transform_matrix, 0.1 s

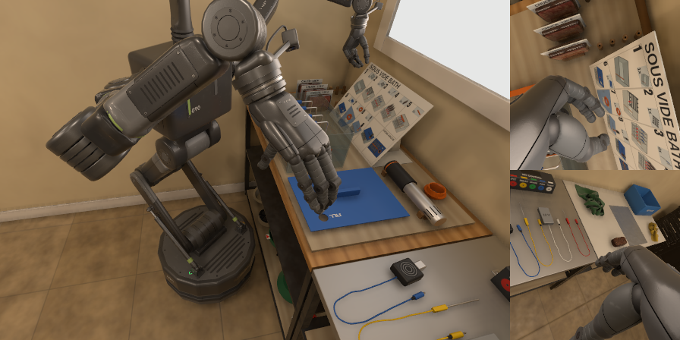R 569 -264 428, 0 0 -100, 100 0 0, 96, tips 15 -12 123, 21 106 124, 4 106 125, -13 107 122, -28 104 102. L 357 635 319, 66 -14 -74, 68 -31 66, 23, tips 15 -28 125, 24 -66 126, 7 -66 126, -10 -40 66, -21 -39 60. Base. Camera 707 -553 719, -45 60 -66, 78 62 4
right matrix: 0.000 1.000 -0.004 0.569 1.000 0.000 -0.004 -0.264 -0.004 -0.004 -1.000 0.428; gripper: 0.096; thumb: 0.015 -0.012 0.123; index: 0.021 0.106 0.124; middle: 0.004 0.106 0.125; ring: -0.013 0.107 0.122; little: -0.028 0.104 0.102
left matrix: 0.321 0.680 0.659 0.357 0.940 -0.312 -0.136 0.635 0.113 0.664 -0.739 0.319; gripper: 0.023; thumb: 0.015 -0.028 0.125; index: 0.024 -0.066 0.126; middle: 0.007 -0.066 0.126; ring: -0.010 -0.040 0.066; little: -0.021 -0.039 0.060
base: 0.000 0.000 0.000

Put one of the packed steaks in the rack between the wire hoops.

right matrix: 0.000 1.000 -0.003 0.569 1.000 0.000 -0.005 -0.264 -0.005 -0.003 -1.000 0.428
left matrix: 0.320 0.679 0.660 0.358 0.941 -0.311 -0.136 0.635 0.113 0.664 -0.739 0.319; gripper: 0.028; thumb: 0.015 -0.020 0.126; index: 0.023 -0.076 0.128; middle: 0.006 -0.058 0.119; ring: -0.010 -0.041 0.066; little: -0.021 -0.039 0.059
